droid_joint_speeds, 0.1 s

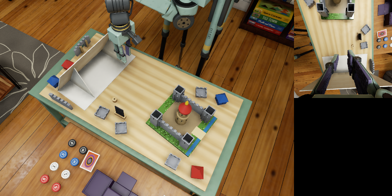R joints 52 122 -65 85 -58 114 -40, 676 0 317, 0 0 -100, 100 -5 0, 25. Torso joints 599. Base. Camera 1066 413 985, -38 -29 -88, -61 79 0

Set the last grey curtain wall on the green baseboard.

[0.00, 0.00, 0.00, 0.00, 0.00, 0.00, 0.00, 0.79, 0.000, 0.071, -0.193, 0.00]
